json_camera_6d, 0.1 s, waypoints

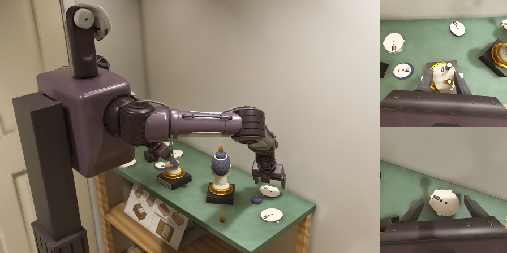R 312 221 1678, 23 59 77, 92 14 -37, 94. L -72 144 1764, 51 60 61, 54 33 -77, 47. Base. Camera 948, -3 -91 -41
{"right": {"position": [0.312, 0.221, 1.678], "rotation": [0.330, -0.793, 0.512, 0.917, 0.139, -0.375], "gripper": 0.094}, "left": {"position": [-0.072, 0.144, 1.764], "rotation": [0.671, -0.725, 0.157, 0.539, 0.331, -0.775], "gripper": 0.047}, "base": [0.000, 0.000, 0.000]}

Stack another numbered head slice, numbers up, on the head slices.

{"right": {"position": [0.312, 0.221, 1.678], "rotation": [0.330, -0.793, 0.512, 0.917, 0.139, -0.375], "gripper": 0.094}, "left": {"position": [-0.073, 0.145, 1.765], "rotation": [0.673, -0.722, 0.158, 0.534, 0.328, -0.779], "gripper": 0.060}, "base": [0.000, 0.000, 0.000]}
